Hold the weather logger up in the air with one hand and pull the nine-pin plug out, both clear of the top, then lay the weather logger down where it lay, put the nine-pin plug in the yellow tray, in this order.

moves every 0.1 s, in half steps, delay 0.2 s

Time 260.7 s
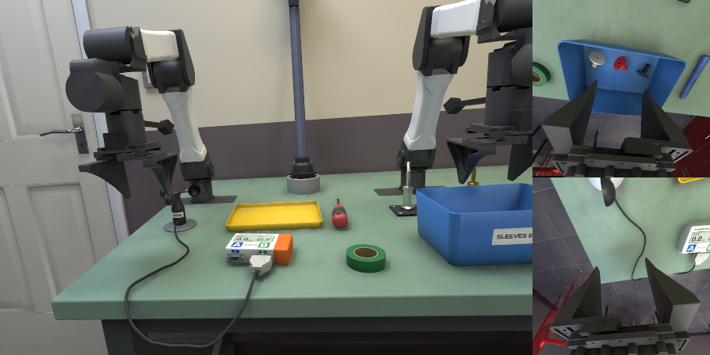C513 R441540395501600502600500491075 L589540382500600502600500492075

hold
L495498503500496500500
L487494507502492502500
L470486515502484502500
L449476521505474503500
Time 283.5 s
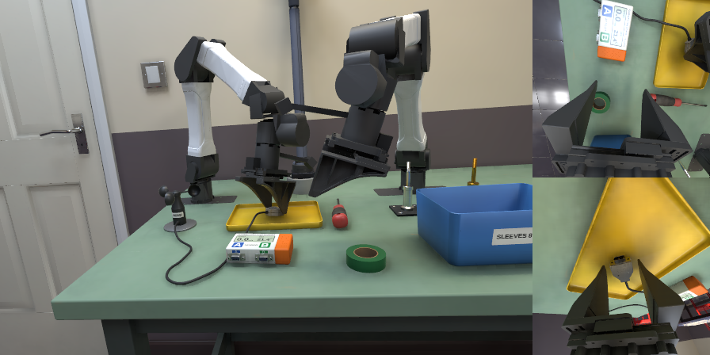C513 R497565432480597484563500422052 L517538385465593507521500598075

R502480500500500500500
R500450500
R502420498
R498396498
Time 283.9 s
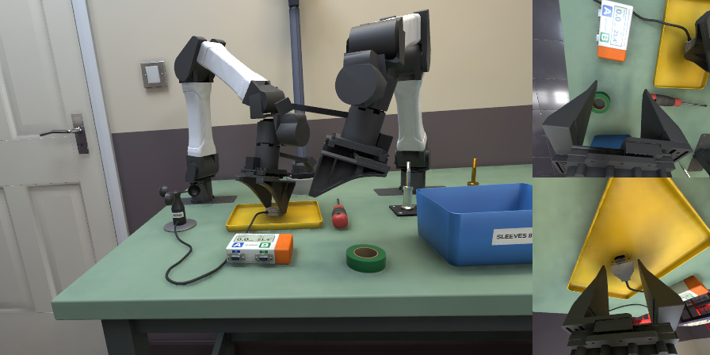C513 R497565432479597484563501422052 L517538385465593507521500598075

R494386499
R490400502
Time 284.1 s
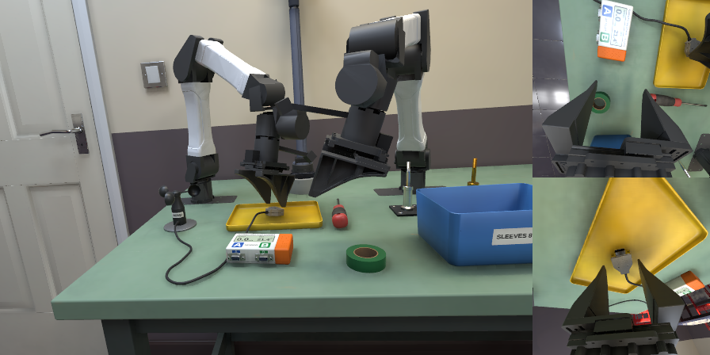C513 R496559432479597484562501422052 L517538385465593507521500598075

R490422502
R492454502
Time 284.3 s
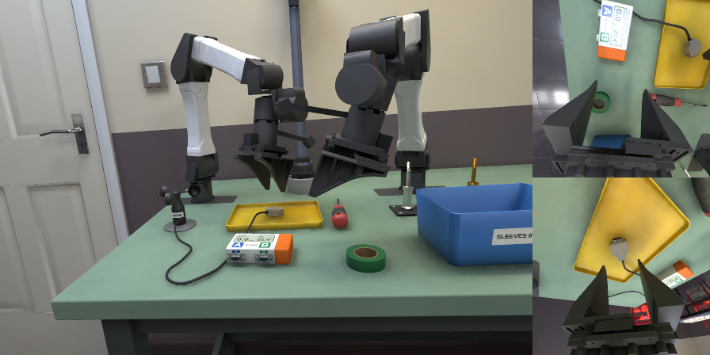C513 R496550432480597484563500422052 L517538385465593507521500598075

hold
hold
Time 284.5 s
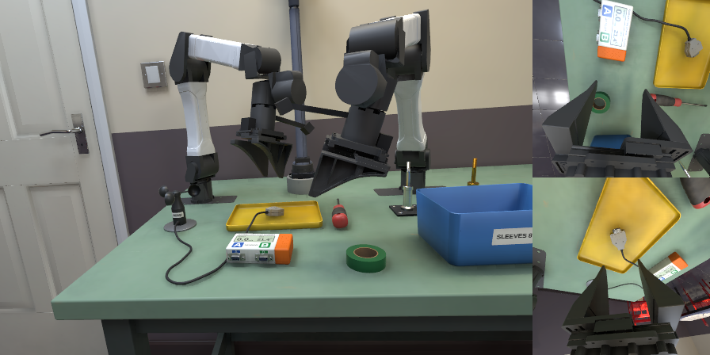C513 R496543432480597484563500422052 L517538385465593507521500598075

hold
hold
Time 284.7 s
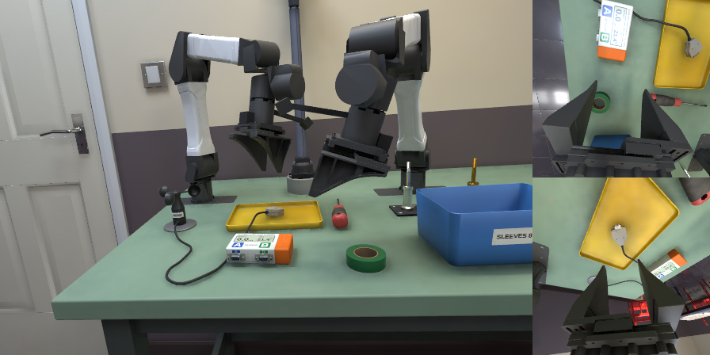C513 R495541433479597484563501422052 L517538385465593507521500598075

hold
hold
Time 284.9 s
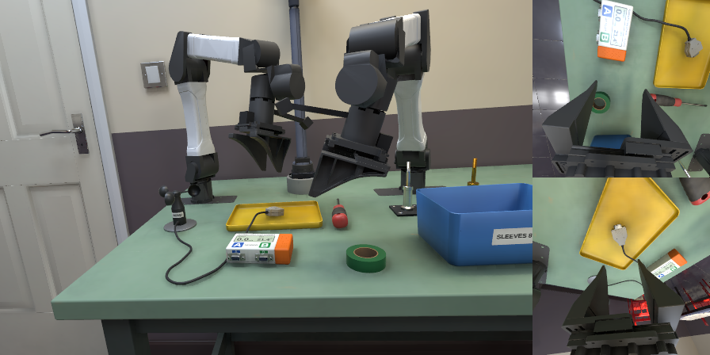C513 R495541433479597484563501422052 L517538385465593507521500598075

hold
hold
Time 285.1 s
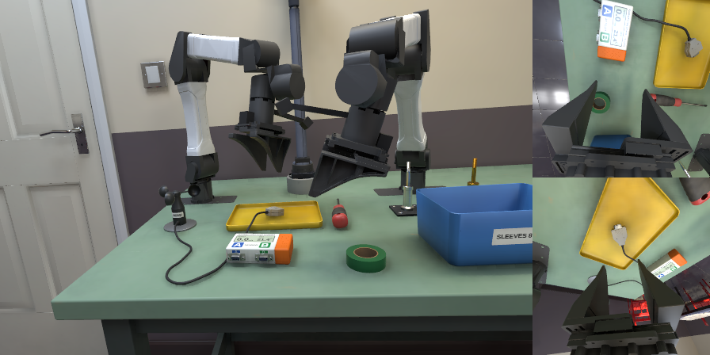C513 R495541433479597484563501422052 L517538385465593507521500598075

hold
hold
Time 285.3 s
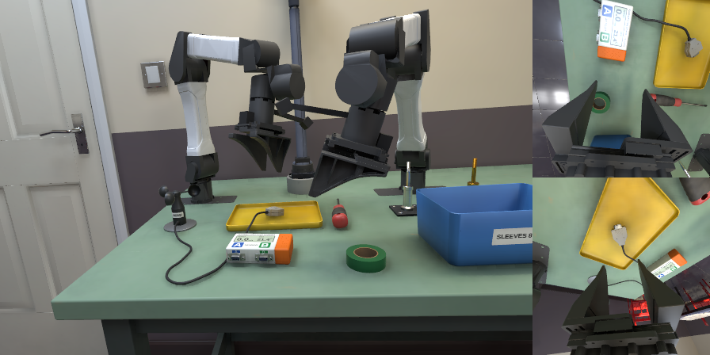C513 R495541433479597484563501422052 L517538385465593507521500598075

hold
hold
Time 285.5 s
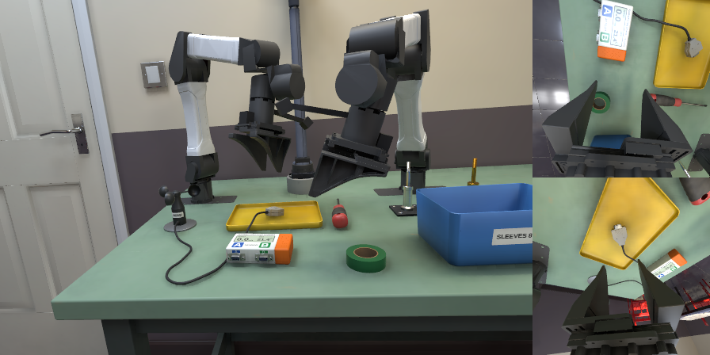C513 R495541433479597484563501422052 L517538385465593507521500598075

done
